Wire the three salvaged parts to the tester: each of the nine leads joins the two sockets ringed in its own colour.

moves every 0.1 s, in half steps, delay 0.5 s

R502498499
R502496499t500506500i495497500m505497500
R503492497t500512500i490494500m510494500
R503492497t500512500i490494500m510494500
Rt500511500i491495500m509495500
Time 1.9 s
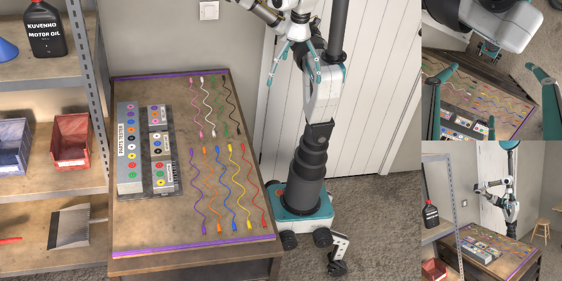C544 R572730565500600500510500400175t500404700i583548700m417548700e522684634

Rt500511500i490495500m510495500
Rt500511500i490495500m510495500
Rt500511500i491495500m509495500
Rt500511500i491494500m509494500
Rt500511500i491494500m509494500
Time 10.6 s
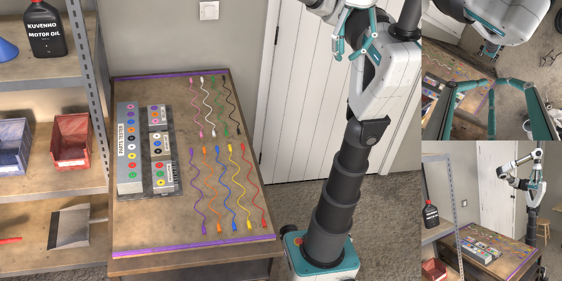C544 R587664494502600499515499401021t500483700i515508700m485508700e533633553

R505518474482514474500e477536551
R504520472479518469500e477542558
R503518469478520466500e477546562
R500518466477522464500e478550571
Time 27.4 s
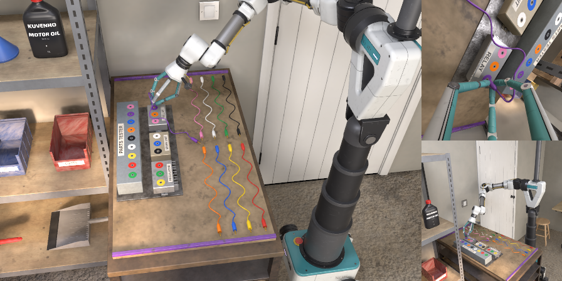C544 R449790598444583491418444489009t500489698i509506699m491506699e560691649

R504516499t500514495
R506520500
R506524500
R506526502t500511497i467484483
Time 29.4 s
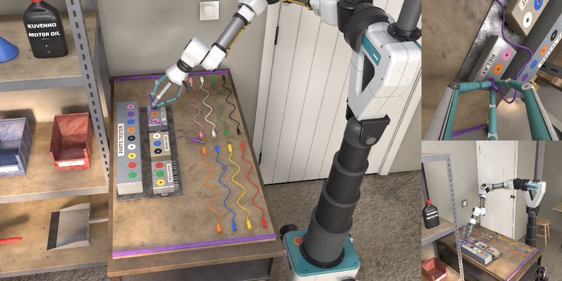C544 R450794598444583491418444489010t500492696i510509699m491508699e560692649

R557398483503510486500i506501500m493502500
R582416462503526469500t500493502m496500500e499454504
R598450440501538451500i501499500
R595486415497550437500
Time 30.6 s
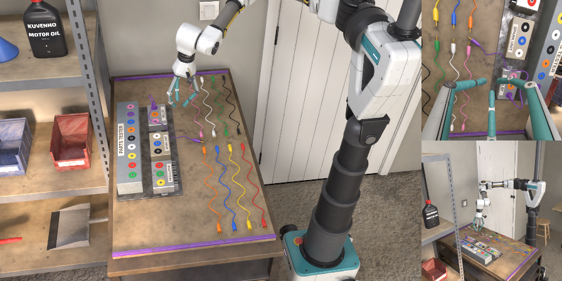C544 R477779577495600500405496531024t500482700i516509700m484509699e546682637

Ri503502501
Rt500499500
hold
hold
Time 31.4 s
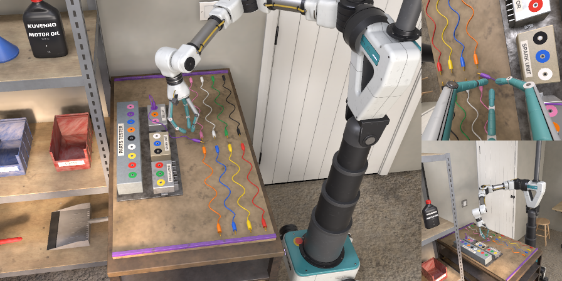C544 R484793563522597486418526552021t500483700i515508700m486508699e537689626

R533534486500476500500
R522532493e497514490
R512524496e498508493
R505518498499500497500
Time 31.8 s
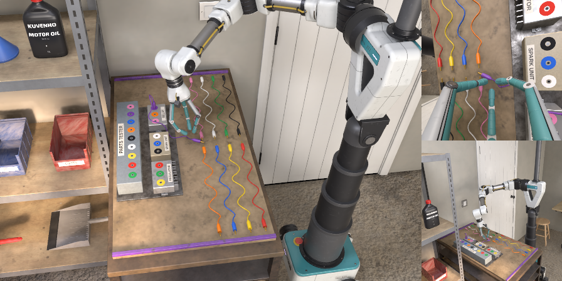C544 R486795562524597489411526537021t500483700i515508700m486508699e536691623

R504514499496500482500
R507512498491500467500
R506510496490500469500
R506506494i497499500m502499500
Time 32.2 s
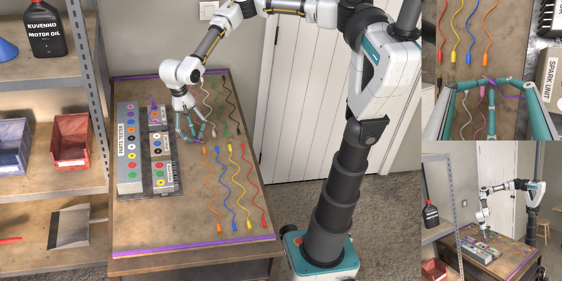C544 R490801560525597492408526528021t500483700i515508700m486508699e535693621

R510502495i496498500m504498500
R515502495i496498500
R512500496i496498500m504498500
Ri496498500m500501500
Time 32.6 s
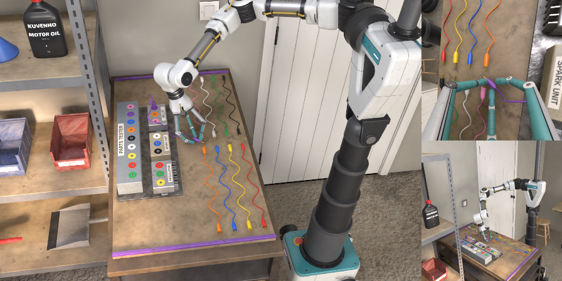C544 R491803560538592488412540526021t500482699i515508699m486508699e533696615

Rt500505498i495497498m505498498
Rt500510496i489494495m512494495
Rt500514495i484491492m518490492
Ri484491493m517490493
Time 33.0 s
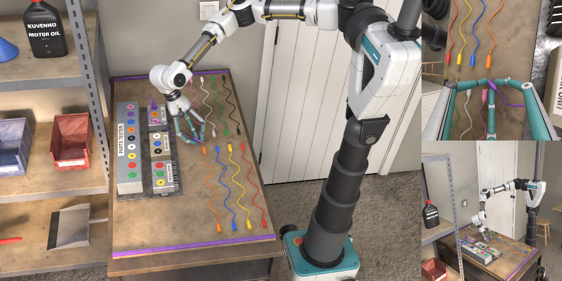C544 R492803559540591487413542526015t500483699i511506699m489506699e533697615

R503494499t500513496i482490492m518489492
R503488499m519490492
R503470499i481490492
R503450497501498503500
R498424506503496510500
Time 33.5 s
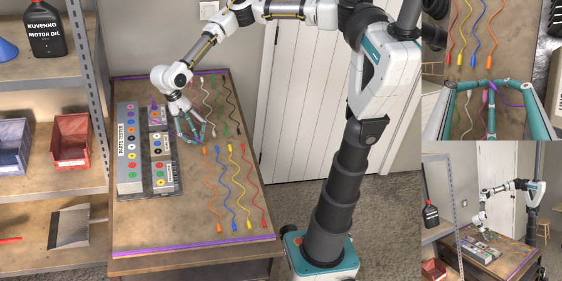C544 R493803559541591487413542526011t500486698i509505699m490505699e533697615

R487400519506492517500t500510497i480491491e513440541
R471390538507486528500e518432549
R452398557509482535500
R435416568508478541500
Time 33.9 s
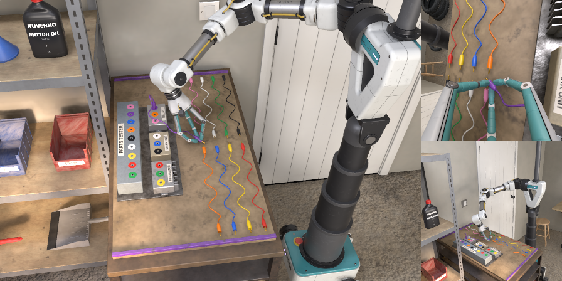C544 R493800559540591487413542526009t500488697i509504699m491505698e533695616

R418434566508476548500i479492491m520491491
R404450554507474551500
R395462538505474555500
R389472525504474555500e513498517
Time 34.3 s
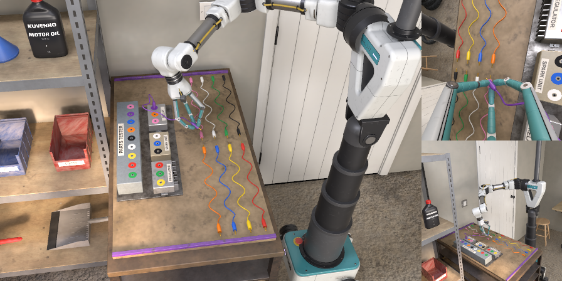C544 R487783565528596493406528521009t500488697i509504699m491505698e536685625

R385480518502474554500e509504512
R383486513500476551500e504510506
R381492512498478546500
R384500513498482540500t500509498i478493491m520492492
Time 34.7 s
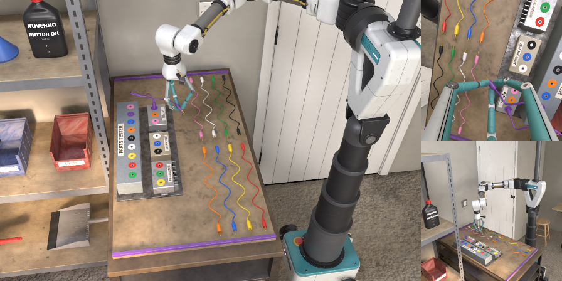C544 R469774576499600499400499507009t500488697i509505699m491505698e541680632

R394508510497486531500
R414520507499490521500
R442532502m521492491
R468530499500498506500
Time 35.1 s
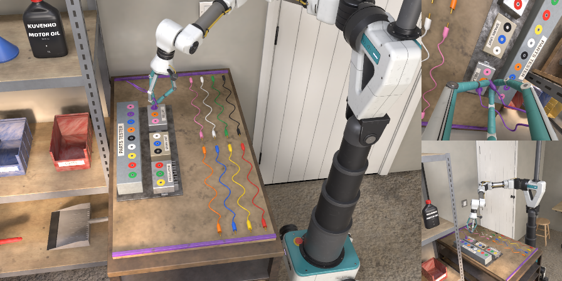C544 R447772579470595497405470493009t500488697i509505699m491505698e542681633

R488520498
hold
hold
hold
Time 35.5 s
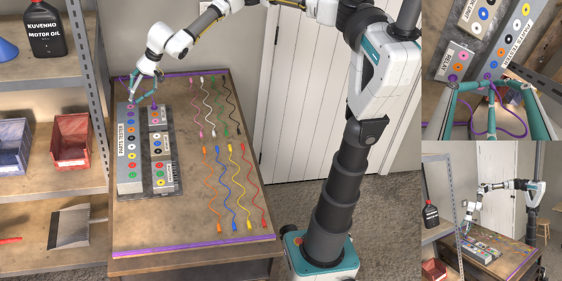C544 R429775580458590493411457487009t500488698i509505699m490505699e539686628

hold
Rt500508497m522493491
R506506502501500509500
R511520506502502524500e527518531
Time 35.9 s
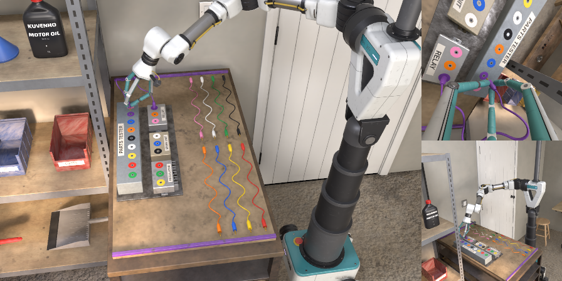C544 R427777580457590493411456487009t500488698i509505699m491505699e538688627

R516530504500500528500
R513528498499500521500
R508522496t500507498i478494491m521493491
R501516496
R501512498
R503504497
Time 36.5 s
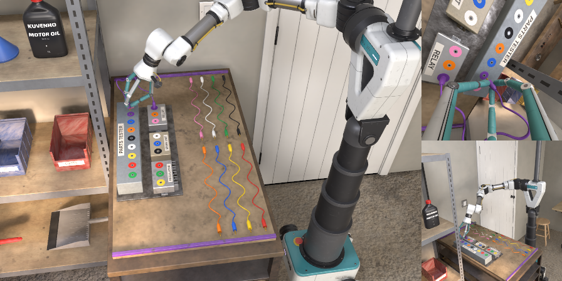C544 R427780581450586494415450487009t500489698i509506699m491506699e541690631

hold
hold
Rt500506498m522493491
hold
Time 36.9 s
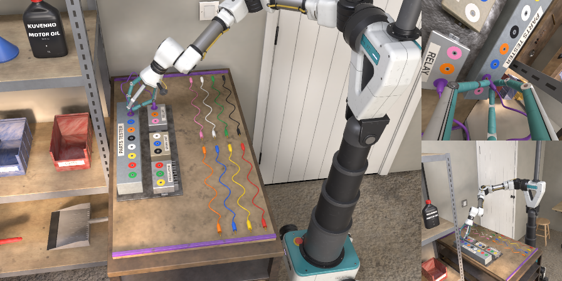C544 R428784581445583494418444487009t500489698i509506699m491506699e542693632

R503500499t500509497i473490488m527490488
R503504499t500514495i468487484m533487484
R504510499t500515495i467487483m534487483
R504514499
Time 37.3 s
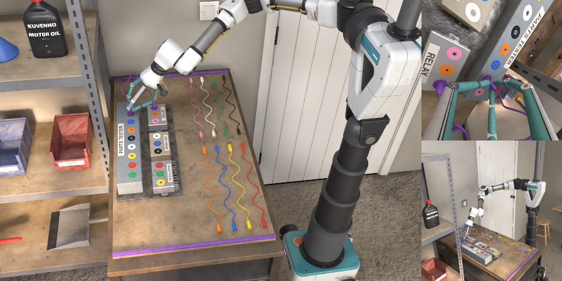C544 R428784581445583494418444487009t500489698i509506699m491506699e542693632

R504518499t500513495
R504516499i468487484m533487484
R506518500t500512496m532487484
R506520500
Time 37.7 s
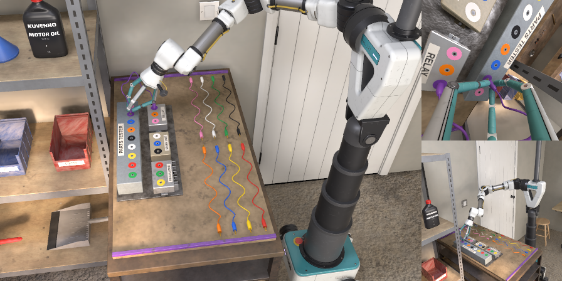C544 R428784581445583494418444487008t500490697i508506699m491506699e542693631

R508524503
R506522502
R508522503
Rt500509497i467486483m532485484
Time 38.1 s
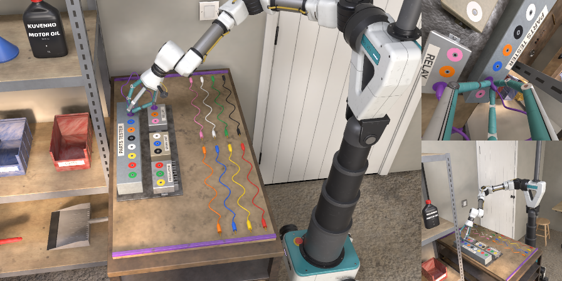C544 R428786581444583493418444487008t500491696i509507699m491508699e542695631

hold
hold
R504506501
R504494499t500506499i475488489m525488489
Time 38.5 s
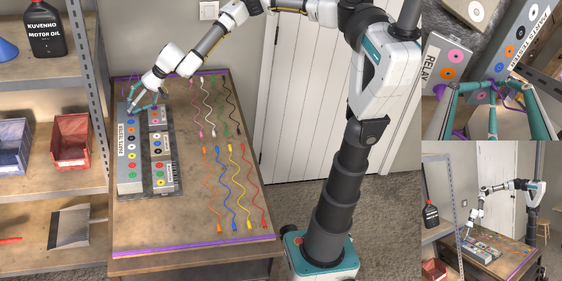C544 R429788581444582493419443487009t500492696i509508699m491509698e543696631

R503492499t500502499i491496497m509496497
R504490499t500500499i500501500m500501500
R504488499t500500499i501502500m499501500
R504478499t500499500m499501500
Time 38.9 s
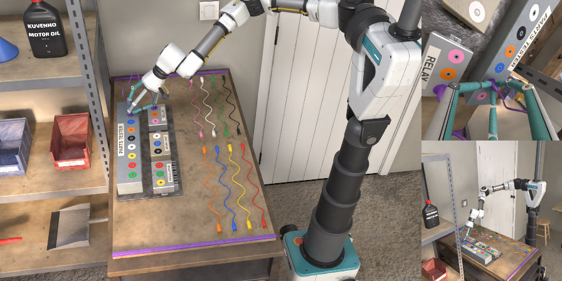C544 R429788581444582493419443487009t500493696i508509698m491509698e543696631

R507454498501500496500t500497500i500501499m498501499e500470506
R511424500502500490500t500493501i504502500m495503500e497450508
R512388502506500472500t500491502i507502500m493502500
R513362500508500454500t500491503i507501501m494501501
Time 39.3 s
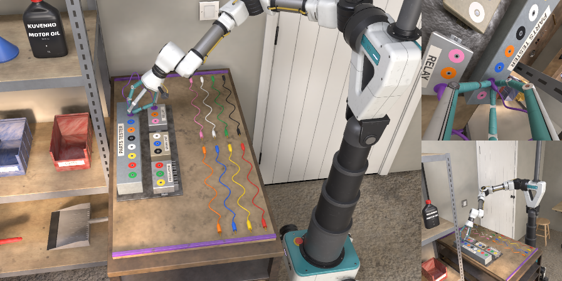C544 R429787581445583493418444487012t500492696i511510699m490510699e543695632

R517342494509496441500t500494502m496500501
R531342486510490438500t500496501
R567364473508474450500i501499500e470422453
R602398460507460464500
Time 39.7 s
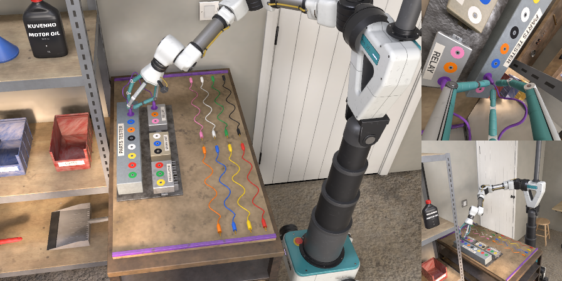C544 R430777582449586495415449487023t500485697i515512699m485512699e542688633

R629450451507446475500m499499500
R638494442508436479500
R634534430511426481500
R624556417514420480500e494514494
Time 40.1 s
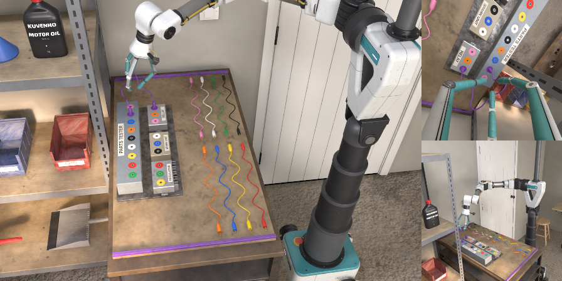C544 R436753581480598498404480480031t500478699i518512699m482512700e535672623

R613570407516416480500e479518471
R604578402518416481500e470520455
R601584398520416486500e461526439
R599584398521418489500t500502500i498499500m503499500e460530434
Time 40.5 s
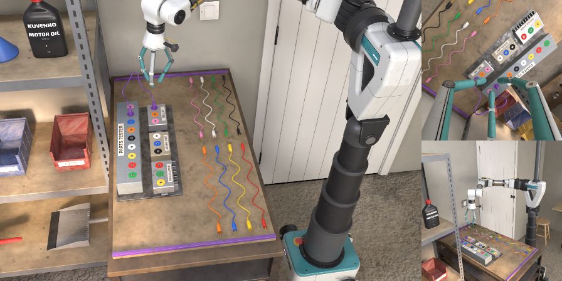C544 R459749572493600498416493446031t500478699i519511699m481511700e538669628

R601586398521420490500t500505500i496498500m505498500e459530425
R599588402519426494500m504498500
R588594415517436495500t500504499i495497499m505497498
R573598433513448498500t500511497i486492495m514492495
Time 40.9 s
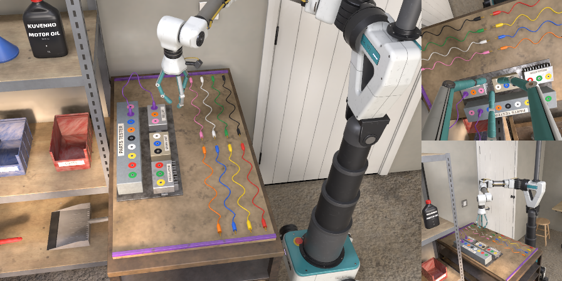C544 R478762557503600508452508413031t500478699i519511699m481511700e534672621

R549594460511462500500t500500501i500499500m500500501
R528580482506476500500i503502502m496502502
R510550495502488501500t500494502
hold
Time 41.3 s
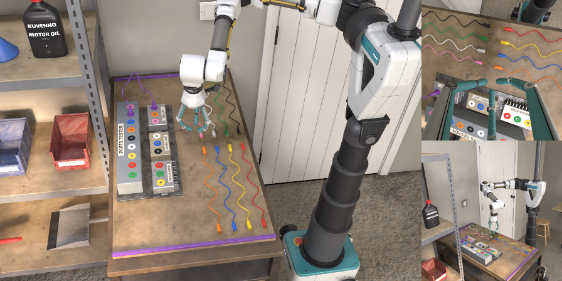C544 R494777541500598521495521402021t500483699i515509699m486509699e527678607

hold
hold
hold
R499522527502498501500e505504515
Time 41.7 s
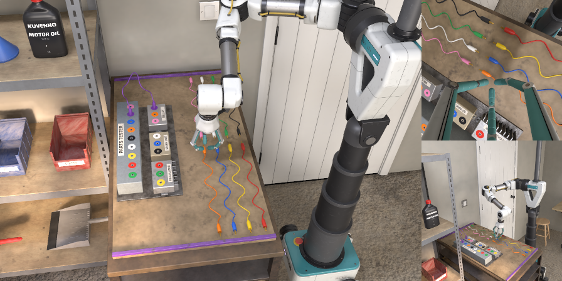C544 R500792537497597525513526404020t500483700i514508700m486508700e525686600

R497544550
R496554552502498501500
R499544532
R500530513
R501518503504500501500
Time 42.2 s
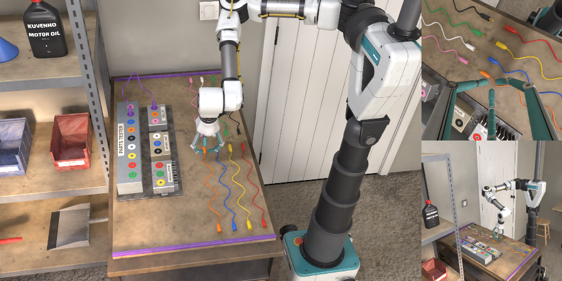C544 R500793537496597525514525404021t500483700i514508700m486508700e525686601

R502512501520500503500
R503514503535500504500
R502510501532500505500
Rt500502500i497498500m503498500
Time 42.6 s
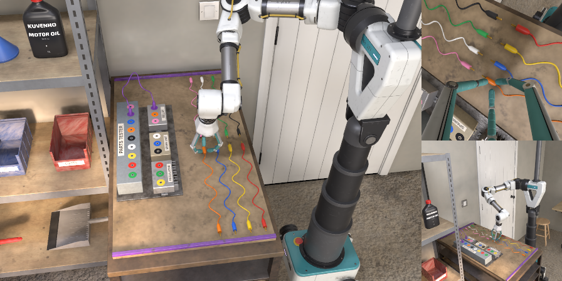C544 R499801545496597526515526405021t500483700i514508700m485508700e527690604

R502504505t500499500i496498500m504498500
R502504511t500499500i495498500m504498500
R502502511t500499500i499500500m504498500
Rt500505499i495498498m505498498
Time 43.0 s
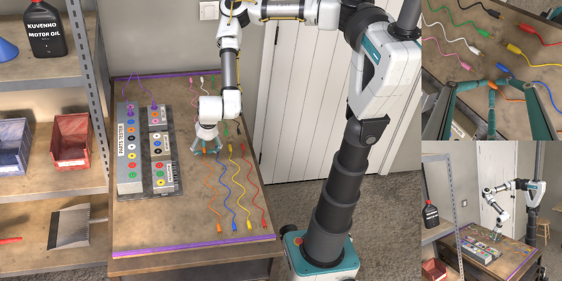C544 R499803546494593537514537408020t500483699i514508700m486508699e524692595

Rt500509498i492497497m508497497
Rt500508498i492496497
Rt500506498i492496497m508496497
hold
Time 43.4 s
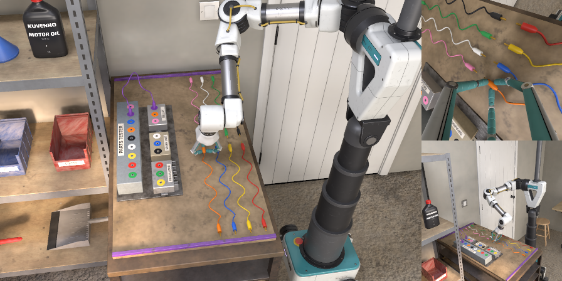C544 R499803547493591542514542410016t500483699i511505699m488506699e524692594

R503498499t500505499
hold
hold
hold
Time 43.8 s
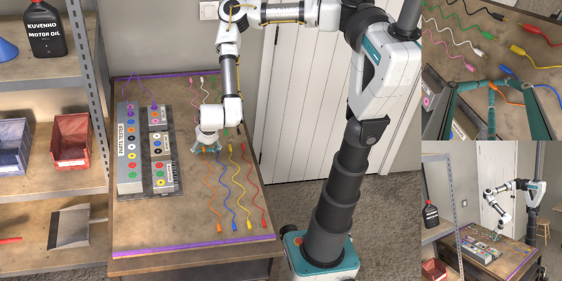C544 R498803547493591542514542410013t500486699i511506699m489506699e524692594

R503498499
hold
hold
hold
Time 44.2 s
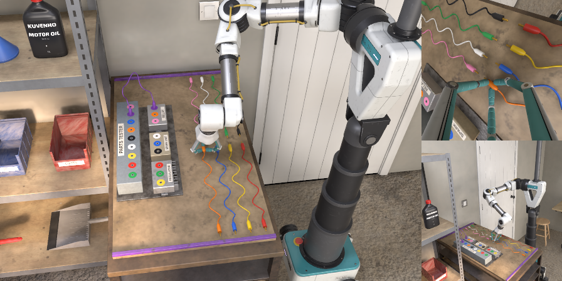C544 R498803547493591542514542410013t500486699i511505699m489506699e524692594

Ri491495497m508496497
Rt500503499i495498498m504498498
Rt500499500i500501500m500500501
Ri501501500m499501500
Rt500498500i502501500m499501500
Rt500498500i502501500m498501499
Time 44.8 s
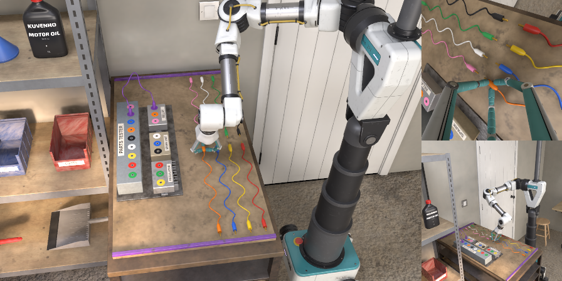C544 R498803547493591542514542410013t500486699i511505699m489506699e524692594

Rt500497500i502501500m498501500
Rt500492500i506504500m494504500
Rt500491501i506504500
Rt500495501i507505501m494504501
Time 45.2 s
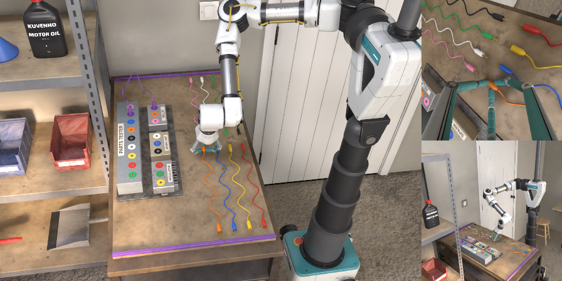C544 R498803547493591542514542410016t500485699i512506699m488506700e524692594

Rt500500501i505504501m495504501
Rt500502500i505504501
R503502497t500502500i505504501m496504501
R503500497i504504501
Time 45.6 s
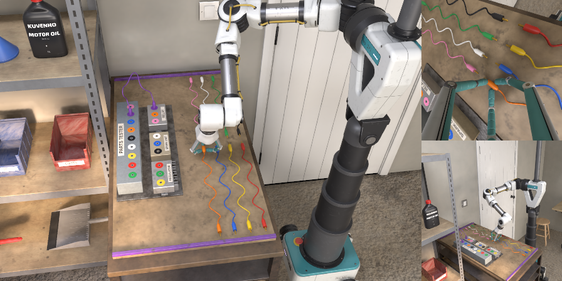C544 R498803547493591542514542410024t500479699i515508699m485508699e524692594

R503498497m496504501
R503490497i504505502
R503480497
R505470487i502503501
R508460467i498499500m502499500
R509456452490500498500t500505500i495496499m504497500
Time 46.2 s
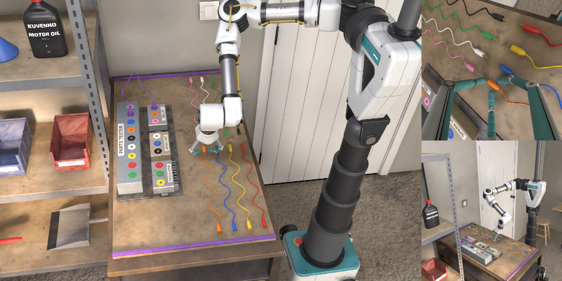C544 R498803547493591542514542410031t500478700i519510699m481510699e524692594

R508454448472500494500i495496499m505497500
R507464462466500494500i495496499m505497500
R505476481474500497500i498498499m502498499
Rt500506498i493496498m507496498
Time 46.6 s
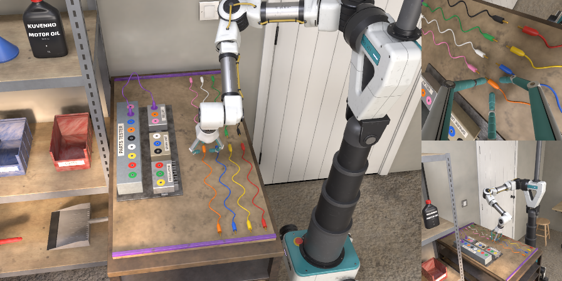C544 R499800546493591542514542410037t500478700i523514700m478514700e524690594

Rt500501500i499499500m502499500
Rt500503499i497498499m503498499
Rt500497501i501501501m498501501
R503502503
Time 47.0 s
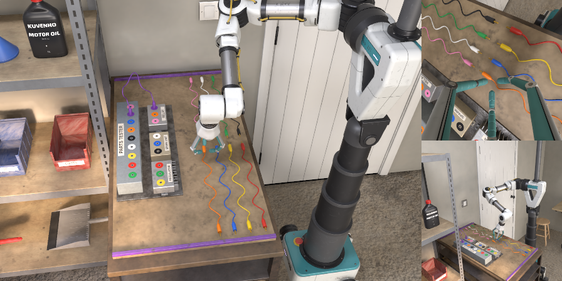C544 R500793538496596529514529405025t500483700i517510699m483510700e525687600

R498522529500504500500
R495542556501506498500e513512535
R495550556501506498500e514518533
R498542535
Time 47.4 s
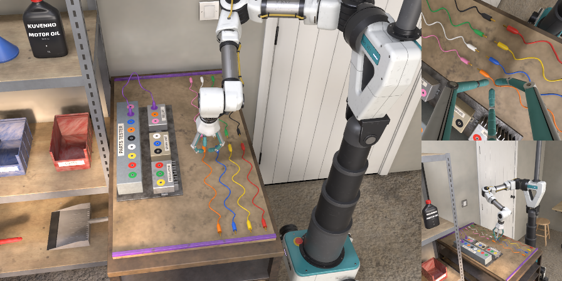C544 R500793537496597525515526405017t500486699i514508698m487508699e525687601

R500528513
R501518503504500501500
R504514501520500503500
R505514504535500504500
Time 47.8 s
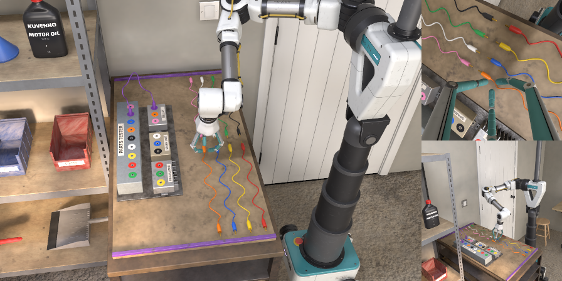C544 R499797543497597526513526404021t500483699i515509699m485509699e527689605

R504512501533500503500
Rt500499500i498499500m502499500
R502504505i497498500m503498500
R502504511
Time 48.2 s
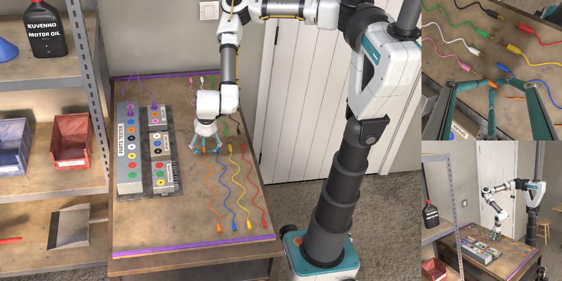C544 R499802546497596527512527404021t500484699i515509699m485509699e526691603

Ri497498501m503499501
Ri497499501m503499501
Rt500501500i499500500m501500500
Rt500507498i493497497m507497497
